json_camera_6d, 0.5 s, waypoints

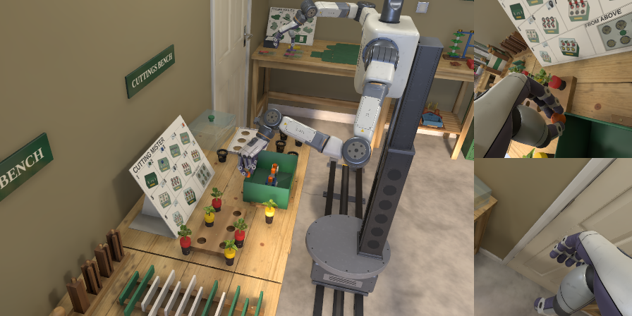R 250 -592 2016, -2 84 54, -97 -16 21, 65, tips 15 7 125, 21 87 125, 4 87 125, -12 88 122, -27 88 109. L 43 52 1461, 2 93 35, 89 -18 41, 9, tips 15 -34 124, 24 -57 126, 6 -60 125, -10 -43 56, -22 -42 51. Base. Camera 1771, 2 -84 -54
{"right": {"position": [0.250, -0.592, 2.016], "rotation": [-0.260, 0.518, -0.815, -0.965, -0.160, 0.206], "gripper": 0.065, "thumb": [0.015, 0.007, 0.125], "index": [0.021, 0.087, 0.125], "middle": [0.004, 0.087, 0.125], "ring": [-0.012, 0.088, 0.122], "little": [-0.027, 0.088, 0.109]}, "left": {"position": [0.043, 0.052, 1.461], "rotation": [-0.450, -0.309, 0.838, 0.893, -0.176, 0.415], "gripper": 0.009, "thumb": [0.015, -0.034, 0.124], "index": [0.024, -0.057, 0.126], "middle": [0.006, -0.060, 0.125], "ring": [-0.010, -0.043, 0.056], "little": [-0.022, -0.042, 0.051]}, "base": [0.000, 0.000, 0.000]}

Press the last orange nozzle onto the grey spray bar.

{"right": {"position": [0.250, -0.591, 2.016], "rotation": [-0.260, 0.519, -0.815, -0.965, -0.160, 0.206], "gripper": 0.065, "thumb": [0.015, 0.007, 0.125], "index": [0.021, 0.087, 0.125], "middle": [0.004, 0.087, 0.125], "ring": [-0.012, 0.088, 0.122], "little": [-0.028, 0.090, 0.109]}, "left": {"position": [0.126, 0.074, 1.495], "rotation": [-0.427, -0.313, 0.848, 0.904, -0.170, 0.393], "gripper": 0.000, "thumb": [0.017, -0.050, 0.119], "index": [0.022, -0.048, 0.122], "middle": [0.006, -0.052, 0.122], "ring": [-0.010, -0.043, 0.056], "little": [-0.021, -0.042, 0.051]}, "base": [0.000, 0.000, 0.000]}
